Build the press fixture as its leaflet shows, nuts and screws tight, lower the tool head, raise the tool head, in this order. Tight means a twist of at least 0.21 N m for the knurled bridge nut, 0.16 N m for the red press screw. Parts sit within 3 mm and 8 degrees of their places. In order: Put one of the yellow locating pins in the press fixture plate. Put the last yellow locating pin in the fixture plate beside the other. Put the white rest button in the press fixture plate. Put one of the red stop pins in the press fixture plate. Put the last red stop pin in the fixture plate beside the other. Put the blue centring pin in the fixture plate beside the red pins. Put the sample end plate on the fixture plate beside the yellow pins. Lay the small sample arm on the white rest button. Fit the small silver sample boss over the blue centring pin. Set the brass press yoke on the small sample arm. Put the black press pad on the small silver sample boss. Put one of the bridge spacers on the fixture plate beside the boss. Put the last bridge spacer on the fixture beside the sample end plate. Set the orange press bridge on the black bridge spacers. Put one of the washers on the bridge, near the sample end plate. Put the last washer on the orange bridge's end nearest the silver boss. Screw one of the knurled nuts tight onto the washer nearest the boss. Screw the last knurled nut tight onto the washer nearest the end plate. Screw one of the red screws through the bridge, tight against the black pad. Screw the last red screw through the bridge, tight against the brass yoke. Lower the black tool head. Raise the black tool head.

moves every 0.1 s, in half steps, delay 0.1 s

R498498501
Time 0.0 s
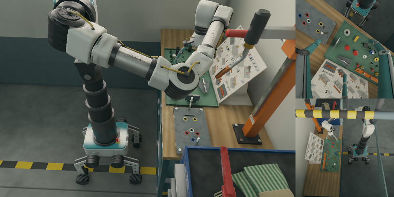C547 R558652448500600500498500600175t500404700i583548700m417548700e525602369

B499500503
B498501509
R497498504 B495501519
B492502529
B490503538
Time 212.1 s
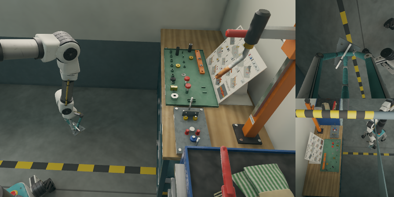C547 R386759434497600504420500441002t500491699i506504698m498505699e418601418

R515394513500574500500
R512394512500574500500
R511396510500574500500
R509396509500576500500
R509396509500576500500
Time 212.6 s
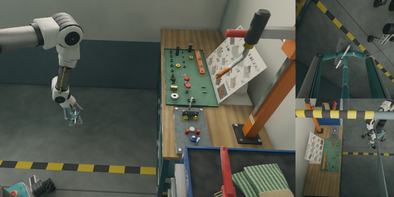C547 R389738437500600505400500490002t500491699i506504698m498504699e424582416

R508396507500574500500
R506396508499574498500
R505396506499574498500
R504398505499574498500
R502396504500574500500
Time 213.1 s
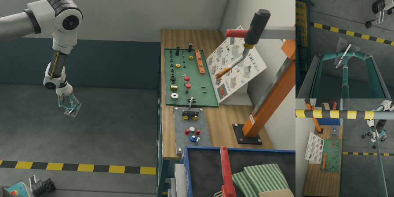C547 R390718440503600504410501543002t500491699i506504698m498504699e428565412

R501398502500574500500
R498396501500574500500e513434463
R500396500499574498500e515438457
R497396499499576498500
R496396497499576498500
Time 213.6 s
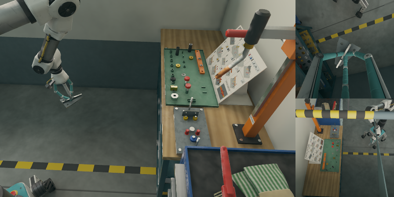C547 R391697440505600502444501583001t500491699i506504698m498504699e431551404

R494396496500574500500
R494394496500574500500
R493394494500574500500
R491396495499574498500
R490402494499570498500
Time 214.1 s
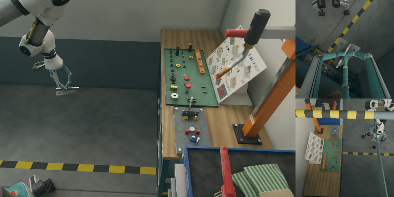C547 R390676440505600499495501600001t500491699i506504698m498504699e432538394

R490410494500564500500
R493422494500554500500e508476461
R496434495500546500500
R496448497500534500500
R496462497499526498500
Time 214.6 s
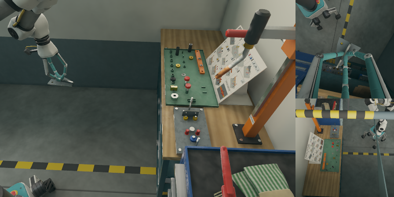C547 R389661439505600497533501594001t500491699i506504698m498504699e433532386

R496476497
R498486496
R499492498500502500500
hold
hold
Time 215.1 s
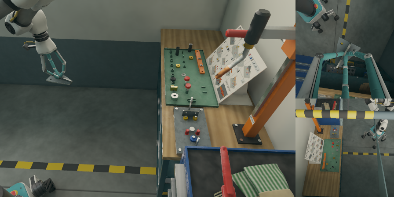C547 R388659439505600497539501592001t500491699i506504698m498504699e433531385

hold
hold
hold
R496496497
hold
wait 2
